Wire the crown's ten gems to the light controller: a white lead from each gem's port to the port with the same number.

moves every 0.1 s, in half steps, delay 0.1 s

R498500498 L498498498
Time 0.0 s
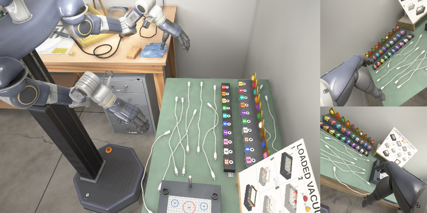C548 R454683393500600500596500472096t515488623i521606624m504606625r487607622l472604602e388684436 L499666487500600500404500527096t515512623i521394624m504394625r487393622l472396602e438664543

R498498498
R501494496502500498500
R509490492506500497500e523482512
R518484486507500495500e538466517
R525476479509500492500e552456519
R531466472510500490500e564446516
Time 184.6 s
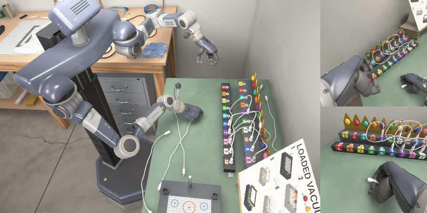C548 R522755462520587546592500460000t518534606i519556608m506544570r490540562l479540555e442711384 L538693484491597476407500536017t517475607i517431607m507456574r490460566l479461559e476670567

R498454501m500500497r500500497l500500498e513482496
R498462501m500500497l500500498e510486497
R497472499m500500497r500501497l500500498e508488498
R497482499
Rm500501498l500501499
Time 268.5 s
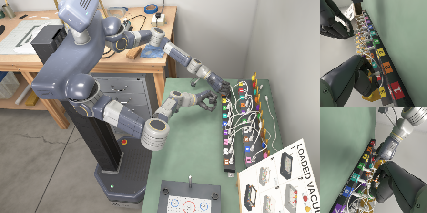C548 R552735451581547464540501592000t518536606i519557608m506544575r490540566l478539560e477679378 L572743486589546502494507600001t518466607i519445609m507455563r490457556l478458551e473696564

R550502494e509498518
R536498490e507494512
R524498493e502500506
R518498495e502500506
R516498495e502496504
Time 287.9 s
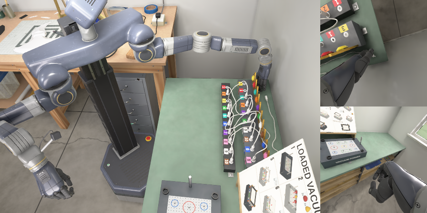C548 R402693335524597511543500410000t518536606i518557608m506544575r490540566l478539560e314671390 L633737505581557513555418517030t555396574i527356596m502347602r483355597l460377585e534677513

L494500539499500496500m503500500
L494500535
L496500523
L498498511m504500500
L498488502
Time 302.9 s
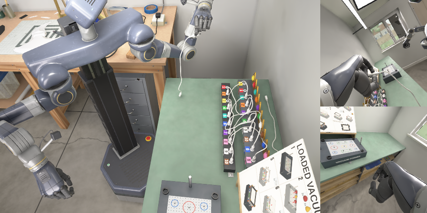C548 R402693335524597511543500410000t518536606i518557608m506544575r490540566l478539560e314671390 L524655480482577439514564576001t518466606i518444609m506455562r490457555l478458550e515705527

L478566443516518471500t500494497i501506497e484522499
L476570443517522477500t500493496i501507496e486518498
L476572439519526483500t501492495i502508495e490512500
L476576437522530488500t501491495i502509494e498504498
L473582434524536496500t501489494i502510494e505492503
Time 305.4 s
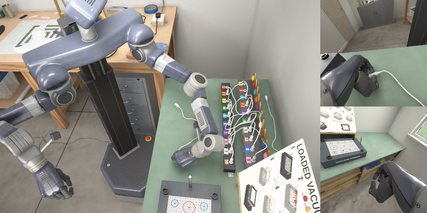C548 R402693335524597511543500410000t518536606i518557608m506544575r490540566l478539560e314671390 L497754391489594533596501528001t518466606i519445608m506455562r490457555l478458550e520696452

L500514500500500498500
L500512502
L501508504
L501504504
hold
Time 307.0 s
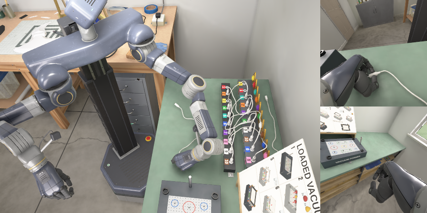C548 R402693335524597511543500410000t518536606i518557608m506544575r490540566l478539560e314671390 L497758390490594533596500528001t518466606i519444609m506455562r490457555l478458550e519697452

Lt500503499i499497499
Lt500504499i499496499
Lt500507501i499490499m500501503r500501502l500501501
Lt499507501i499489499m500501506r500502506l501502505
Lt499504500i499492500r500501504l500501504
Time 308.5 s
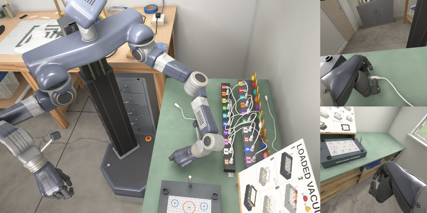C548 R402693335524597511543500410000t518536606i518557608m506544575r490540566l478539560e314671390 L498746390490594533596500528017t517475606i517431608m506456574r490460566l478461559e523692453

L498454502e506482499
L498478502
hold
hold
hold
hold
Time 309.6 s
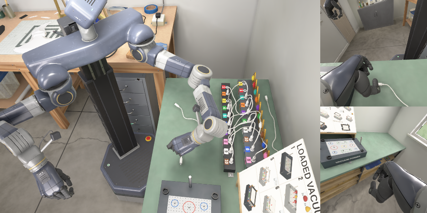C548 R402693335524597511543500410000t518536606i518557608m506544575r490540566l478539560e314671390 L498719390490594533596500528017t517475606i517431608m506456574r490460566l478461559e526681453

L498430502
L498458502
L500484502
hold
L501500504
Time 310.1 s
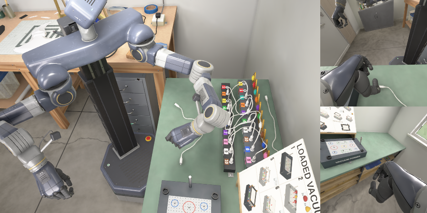C548 R402693335524597511543500410000t518536606i518557608m506544575r490540566l478539560e314671390 L498709390490594533596500528017t517475606i517431608m506456574r490460566l478461559e527677452

hold
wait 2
Lt513493503i500493503m500501507r500500502
Lt536476500i500469509m498490532r500500517l501502505
Lt547457489i504444501m497446551r496473548l497493528
Lt536444475i507442490m498402528r492422546l487458544
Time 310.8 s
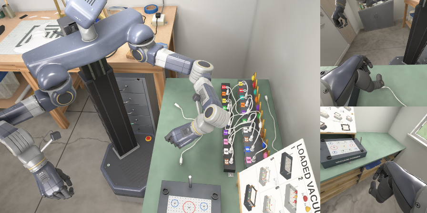C548 R402693335524597511543500410000t518536606i518557608m506544575r490540566l478539560e314671390 L498709390490594533596500528018t552455608i517399617m504445609r490459588l481462569e527677452

Lt506443467i508459481m500403494r493402515l477425525
Lt490460474i506485489r496423484l483429500
Lt487480487i504492492m501481484r500466480l496455482
Lt493492494m500495494r500489490l500484487
L507498505498500498500t496498500l501493493
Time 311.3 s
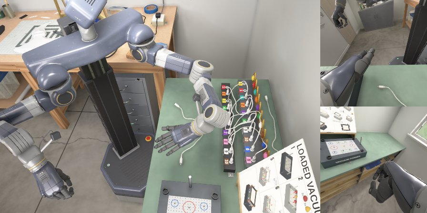C548 R402693335524597511543500410000t518536606i518557608m506544575r490540566l478539560e314671390 L497709390490594533596500528029t558397574i526357598m504348603r482357600l459380588e527677452

L536500510487502494500m500499499r500498498l501497497
L571504515475502486500
L601506520467500481500e530494562
L617506523464498478500e532490570
L626508526464498476500e526498571
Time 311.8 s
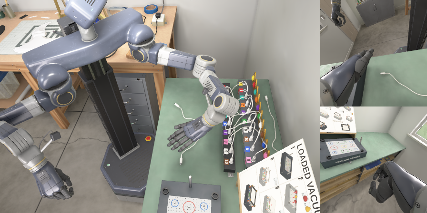C548 R402693335524597511543500410000t518536606i518557608m506544575r490540566l478539560e314671390 L519711393504599511595493529029t555396574i527356597m504347602r482355598l460377585e533676465

L626510524466496475500e519502568
L622506529468496475500e515504566
L622502537471496472500e512502563
L617498548477498469500e510496561
L613494557483500468500e506494560
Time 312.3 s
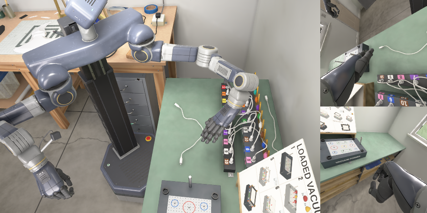C548 R402693335524597511543500410000t518536606i518557608m506544575r490540566l478539560e314671390 L553712401528595483591479536029t555396574i527356597m504347602r482355598l460377585e537676483

L606488566487502468500e505492556
L605486570490502465500e501494557
L603484570492500463500e499494555
L603484570494500462500e498490549
L599484573498502464500e495490545
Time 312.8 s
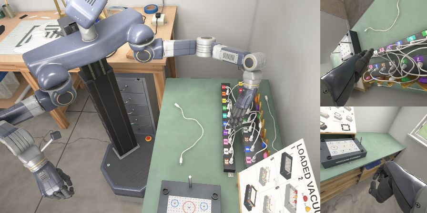C548 R402693335524597511543500410000t518536606i518557608m506544575r490540566l478539560e314671390 L584708419557579475581454538029t555396574i527356597m504347602r482355598l460377585e537674499

L596482578502502463500e495490541
L589478585510502462500e494486539
L580472594516504463500e493478542
L569468600522506464500e491472544
L562466605527504465500e489476542
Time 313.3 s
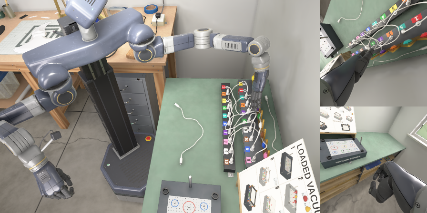C548 R402693335524597511543500410000t518536606i518557608m506544575r490540566l478539560e314671390 L608701443579557479561426528029t555396574i527356597m504347602r482355598l460377585e535669511

L560466606529504465500e485476545
L560468606527506465500e485478543
L558470604527506467500
L554470596523506470500
L546474582517506477500
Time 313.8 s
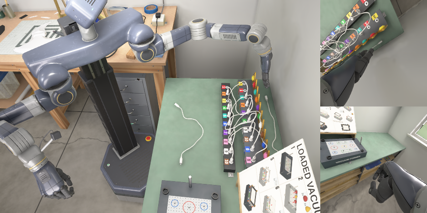C548 R402693335524597511543500410000t518536606i518557608m506544575r490540566l478539560e314671390 L625692471593534486535406504029t555396574i527356597m504347602r482355598l460377585e531665523

L535478565511504482500
L518486538506502489500
L506494513
hold
L498498500500500500500
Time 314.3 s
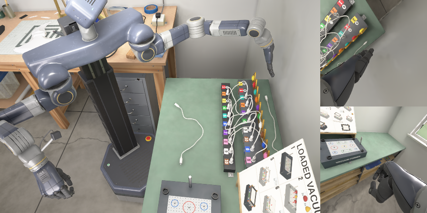C548 R402693335524597511543500410000t518536606i518557608m506544575r490540566l478539560e314671390 L631689480595527485527404498029t555396574i527356597m504347602r482355598l460377585e529665526

hold
hold
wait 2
L496498499
hold
hold
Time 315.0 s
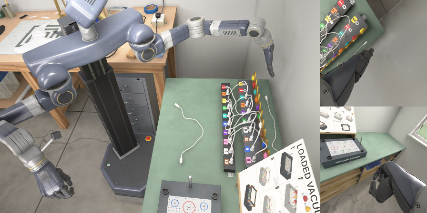C548 R402693335524597511543500410000t518536606i518557608m506544575r490540566l478539560e314671390 L631689480595527485527404497029t555396574i527356597m504347602r482355598l460377585e529665526

hold
L507518491503496506500
L519540479506490511500e526496449
L527558467509486515500e534500423
L529568465509484519500e533504405
L521578470507486519500
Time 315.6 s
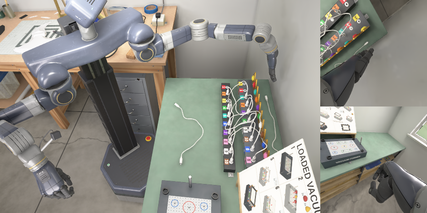C548 R402693335524597511543500410000t518536606i518557608m506544575r490540566l478539560e314671390 L635699475593536494536407495029t555396574i527356597m504347602r482355598l460377585e535665511

L513578480507490515500
L503580491504494512500
L496576499501498508500
L492568501
L492554501501500504500
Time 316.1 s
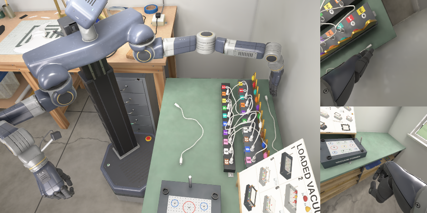C548 R402693335524597511543500410000t518536606i518557608m506544575r490540566l478539560e314671390 L637721471588547502547412494029t555396574i527356597m504347602r482355598l460377585e537673499

L492542501
L494530501500500502500
L496518501
hold
hold
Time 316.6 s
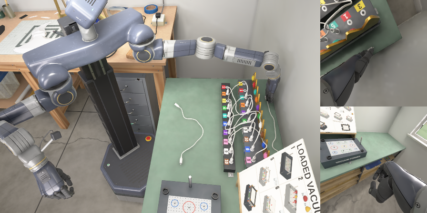C548 R402693335524597511543500410000t518536606i518557608m506544575r490540566l478539560e314671390 L637730471587549502549413494029t555396574i527356597m504347602r482355598l460377585e537677497

hold
L500506502
L502516502
L502518500
L500514500
L498508500
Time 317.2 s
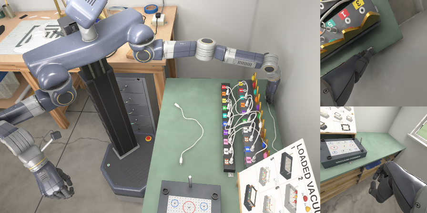C548 R402693335524597511543500410000t518536606i518557608m506544575r490540566l478539560e314671390 L637733471587549502549413494029t555396574i527356597m504347602r482355598l460377585e537678495

L497506505
L495502517
L495500531
L494500539m501499499e499496533
L494500539500500500500
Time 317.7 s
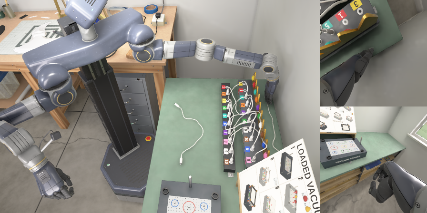C548 R402693335524597511543500410000t518536606i518557608m506544575r490540566l478539560e314671390 L637735475587549502549413494029t555396574i527356597m503347603r482355598l460377585e536678500

L494500537m502499499
L494500535m502499499
L494500537m503499499
L494500537
L494500537m503499498
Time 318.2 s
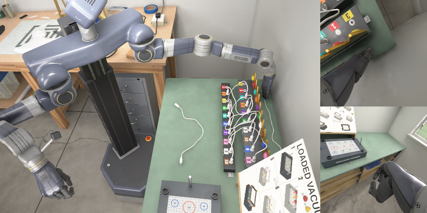C548 R402693335524597511543500410000t518536606i518557608m506544575r490540566l478539560e314671390 L635735485587549502549413495029t555396574i527356597m504347602r482355598l460377585e535679508

L494500537
L494500537
L494500537m501498499
L494498535
L494500535
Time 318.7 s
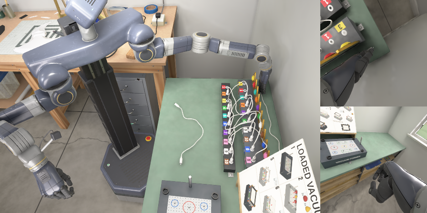C548 R402693335524597511543500410000t518536606i518557608m506544575r490540566l478539560e314671390 L634735495587549502549413495030t555396574i527356597m504346602r482355598l460377585e532680515

L494500537m501499499
L494500537m502500499
L494500539
L496500535
L497500521
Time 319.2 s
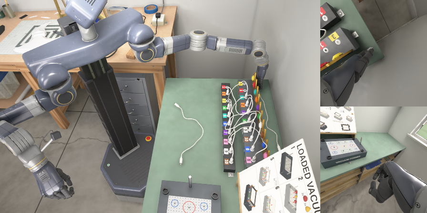C548 R402693335524597511543500410000t518536606i518557608m506544575r490540566l478539560e314671390 L633735504587550502550413495029t555396574i527356597m505347602r482355598l460377585e530681521

L497498507
L498488502
L500474502m501499499
L502452500499500496500m499500500e503474508
L504436497499500494500m499501501e502466510
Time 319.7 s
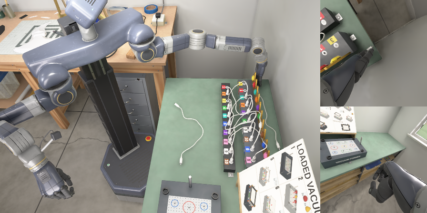C548 R402693335524597511543500410000t518536606i518557608m506544575r490540566l478539560e314671390 L633731506587549502549413494030t555396574i527356597m506346601r482355598l460377585e530678523

L504414499499500494500m499501501
L504400501499500494500
L506394499499500494500
L506396499499500494500
L502404500
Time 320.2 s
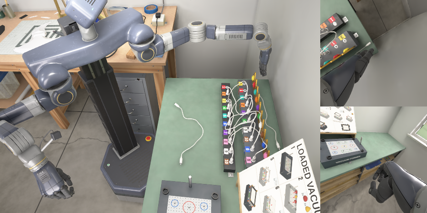C548 R402693335524597511543500410000t518536606i518557608m506544575r490540566l478539560e314671390 L635706506590544502544411495029t555396574i527356597m505347601r482355598l460377585e530667524

L492416501e502454498
L476434504499500494500e484466527
L463450508498500490500
L459464509498502490500
L462476506498502490500
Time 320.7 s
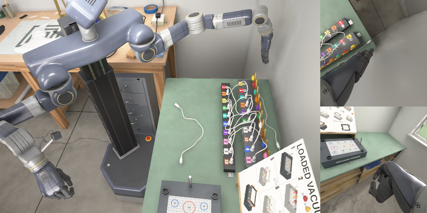C548 R402693335524597511543500410000t518536606i518557608m506544575r490540566l478539560e314671390 L630688506592540501540408496029t555396574i527356597m505347601r482355598l460377585e525660532

L476490504
L492496501500500498500
hold
hold
hold
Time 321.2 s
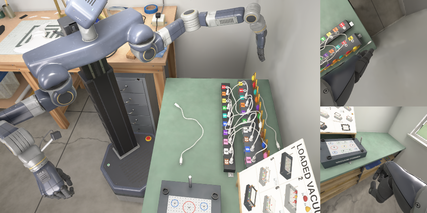C548 R402693335524597511543500410000t518536606i518557608m506544575r490540566l478539560e314671390 L626686507593536501536407496029t555396574i527356597m505347601r482355598l460377585e523660535

hold
Lt503502501i499502502m499501502
Lt519519511i496510510m499518515r500509508l500501502
Lt522548530i492520518m499572522r502545523l501517513
Lt500576544i490527521m501602489r505589506l510560516
Lt457590540i493526516m502584459r507590466l517580485
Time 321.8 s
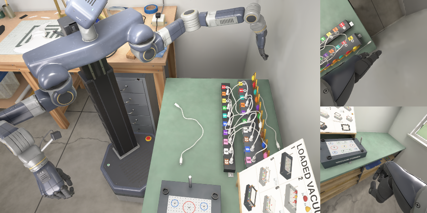C548 R402693335524597511543500410000t518536606i518557608m506544575r490540566l478539560e314671390 L626686507593536500536407496027t577439602i519375614m504418622r484404620l463400601e523660535

Lt445571522i497519510m502538456r506556450l515560462
L496498501t458541505l511524461
Lt481519497m501502493l505502481
Lt489508498m500500495r500501494
L497504505494492499500t493492500i499508502m500500496r500500495
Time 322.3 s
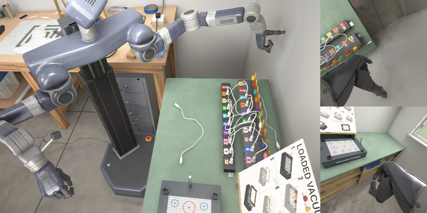C548 R402693335524597511543500410000t518536606i518557608m506544575r490540566l478539560e314671390 L626685507593536501536407496071t519511624i516394624m506457577r490460570l479461560e523660535

L495514507482478501500t495488501i499512502l500500499
L494522511472466503500t499486501i500513501
L492526513464458504500i500512494
L490530516460452503500t500496500i500511489
L492530515458450503500i501512483
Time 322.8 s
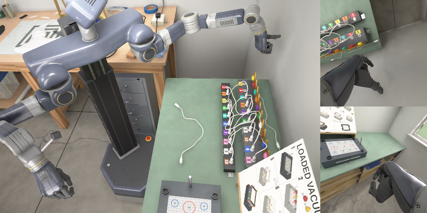C548 R402693335524597511543500410000t518536606i518557608m506544575r490540566l478539560e314671390 L624692510589541520534412533044t515495626i515415620m506457574r490460566l479461560e523665536

L492530515458450503500t500501497i501510488e497520505
L493530517458450505500t500496493i501510493
L493530517460450504500t501490486i501508499
L492530513460450504500t501489484i501505500
L491530510459450507500t500490488i500503500
